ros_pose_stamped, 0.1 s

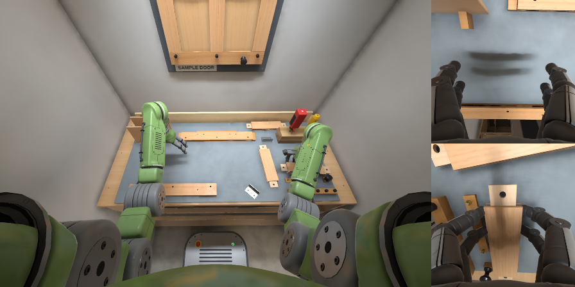R 454 -391 43, -9 1 -100, 99 -6 -9, 49, tips 18 -32 146, 18 33 146, -18 33 146, -18 -32 146. L 531 224 101, 0 0 -100, 0 -100 0, 126, tips 18 74 147, 18 -74 147, -18 -74 147, -18 74 147. Base. Head 0 56. Camera 105 -1 783, 56 0 -83, 0 -100 0
right_pose: {position: {x: 0.4541, y: -0.3908, z: 0.0431}, orientation: {x: -0.727, y: -0.686, z: 0.028, w: 0.033}}
right_gripper: {position: 0.0492}
right_thumb: {thumb_x: 0.0184, thumb_y: -0.0324, thumb_z: 0.1458}
right_index: {index_x: 0.0184, index_y: 0.0328, index_z: 0.1462}
right_middle: {middle_x: -0.0184, middle_y: 0.0330, middle_z: 0.1462}
right_ring: {ring_x: -0.0184, ring_y: -0.0323, ring_z: 0.1460}
left_pose: {position: {x: 0.5314, y: 0.2241, z: 0.1013}, orientation: {x: -1.000, y: 0.000, z: 0.001, w: 0.000}}
left_gripper: {position: 0.1261}
left_thumb: {thumb_x: 0.0184, thumb_y: 0.0740, thumb_z: 0.1466}
left_index: {index_x: 0.0184, index_y: -0.0741, index_z: 0.1465}
left_middle: {middle_x: -0.0184, middle_y: -0.0741, middle_z: 0.1465}
left_ring: {ring_x: -0.0184, ring_y: 0.0741, ring_z: 0.1465}
base: {forward: 0.0000, left: 0.0000, turn_left: 0.000}
head: {pan: -0.002, tilt: 0.978}

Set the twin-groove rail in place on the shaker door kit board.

right_pose: {position: {x: 0.4529, y: -0.3747, z: 0.0592}, orientation: {x: -0.700, y: -0.713, z: 0.029, w: 0.033}}
right_gripper: {position: 0.0343}
right_thumb: {thumb_x: 0.0184, thumb_y: 0.0000, thumb_z: 0.1332}
right_index: {index_x: 0.0184, index_y: -0.0147, index_z: 0.1236}
right_middle: {middle_x: -0.0184, middle_y: -0.0145, middle_z: 0.1243}
right_ring: {ring_x: -0.0184, ring_y: 0.0144, ring_z: 0.1243}
left_pose: {position: {x: 0.5312, y: 0.2243, z: 0.1014}, orientation: {x: -1.000, y: 0.000, z: 0.000, w: 0.000}}
